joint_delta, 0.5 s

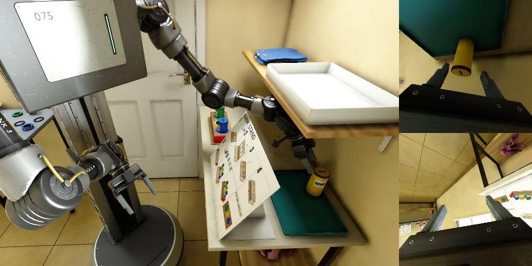R joints 45 -2 -136 105 -14 -109 147, 278 -17 95, 77 6 -64, -7 100 0, 91. L joints 23 26 7 65 -29 -50 34, 645 521 133, 58 15 -80, -25 97 -1, 74. Torso joints 928. Base. Camera 741 -204 700, -57 59 -57, 73 69 -1

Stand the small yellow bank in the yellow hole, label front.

R501501500500500501500500 L539493466434541515480497 B500500500
